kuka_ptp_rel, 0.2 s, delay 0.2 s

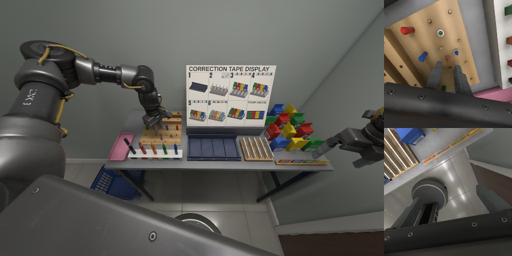R joints -39 135 32 120 -59 21 153, 445 -385 210, 0 0 -100, 0 -100 0, 110. L joints 102 41 -118 105 -68 4 43, 508 316 69, 0 0 -100, -94 34 0, 25. Torso joints 755. Camera 125 21 598, 63 18 -76, 27 -96 0

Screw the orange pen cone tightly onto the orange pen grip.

L: PTP_REL {A1 -0.06, A2 -0.02, A3 0.00, A4 -0.08, A5 0.04, A6 -0.02, A7 -0.05}
